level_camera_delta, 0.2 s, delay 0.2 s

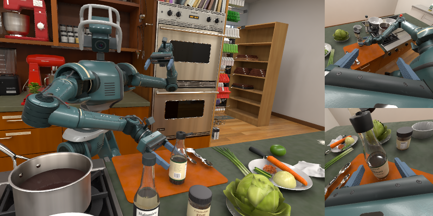R 58 343 657, 79 41 -46, -51 1 -86, 86. L -22 48 1053, -21 48 -85, -95 9 29, 110. Camera 1337, 2 24 97, 100 -6 0

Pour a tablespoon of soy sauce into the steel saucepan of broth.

R534517480496502492494 L500500500
